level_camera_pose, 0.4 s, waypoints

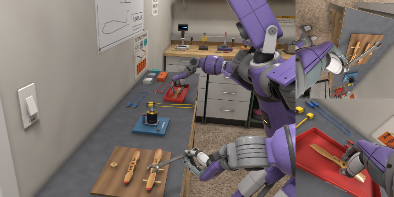R 195 564 1649, 0 100 0, -97 0 26, 18, tips 16 29 124, 24 62 126, 6 61 125, -10 37 59. L 122 434 692, -53 0 85, 0 -100 0, 0, tips 16 -40 124, 24 -54 125, 6 -53 124, -10 -38 58. Base. Camera 583, 0 35 94, 100 -1 0
R549641662500600500403500526018t500500500i500500500m500500500r500500500 L531608423447500585500400500000t500500500i500500500m500500500r500500500 B500500500

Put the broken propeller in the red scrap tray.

R549641662500600500403500526020t500499500i500502500m500501500 L531608423447500584501400500000t502475489i497512495m499511494
